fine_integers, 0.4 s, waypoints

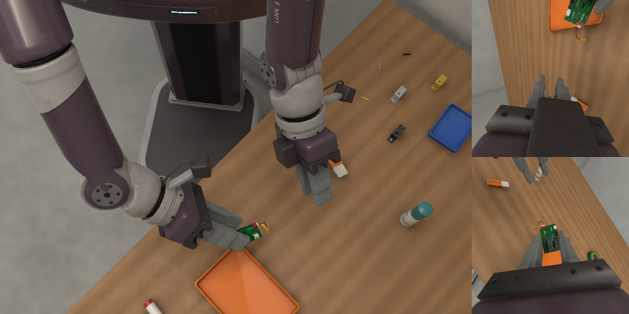R 470 197 990, 10 77 -62, 75 36 56, 34. L 391 315 1009, 51 31 -80, -61 -52 -59, 24. Camera 595 224 1695, -33 -6 -94, -14 99 -1
47033,19694,98978,-11332,-23472,-11879,3410,39134,31463,100863,-23110,11120,-4578,2354

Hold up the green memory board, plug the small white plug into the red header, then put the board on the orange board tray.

47660,19955,98825,-12401,-22877,-11710,2383,39137,31473,100853,-23108,11121,-4568,2354
